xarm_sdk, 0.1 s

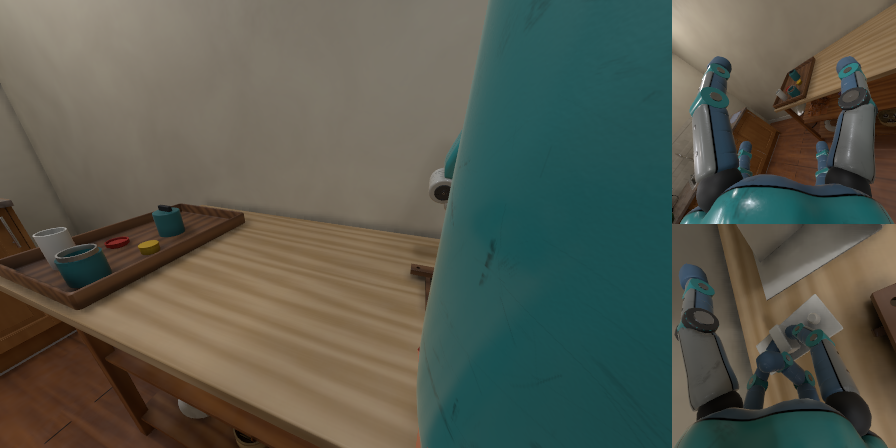R 30 -749 78, -63 -31 -71, 64 32 -70, 59, tips 0 -89 114, 11 0 125, 0 -17 79, -11 0 125. L 343 318 389, 59 -80 -7, -80 -59 5, 126, tips 0 73 123, 73 0 123, 0 -73 123, -73 0 123. Base. Head -60 23. Camera 122 -80 361, 46 -80 -40, -87 -50 0
right.set_servo_cartesian([29.6, -748.5, 78.0, -135.3, -0.1, 116.5])
right.set_gripper_position(396)
right.move_thumb(0.0, -89.4, 113.9)
right.move_index(11.3, 0.0, 125.0)
right.move_middle(0.0, -17.2, 79.3)
right.move_ring(-11.4, 0.0, 125.1)
left.set_servo_cartesian([343.1, 318.4, 388.7, 144.4, -85.0, -17.9])
left.set_gripper_position(850)
left.move_thumb(0.0, 72.7, 123.1)
left.move_index(72.8, 0.0, 123.1)
left.move_middle(0.0, -72.8, 123.1)
left.move_ring(-72.8, 0.0, 123.1)
base.move(0.0, 0.0, 0.0)
head.move(-60.0, 23.3)

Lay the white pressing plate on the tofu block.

right.set_servo_cartesian([29.5, -748.5, 78.0, -135.3, -0.1, 116.5])
right.set_gripper_position(395)
right.move_thumb(0.0, -88.6, 113.8)
right.move_index(-1.1, 0.0, 119.1)
right.move_middle(0.0, -17.1, 79.9)
right.move_ring(1.0, 0.0, 119.1)
head.move(-59.8, 23.4)
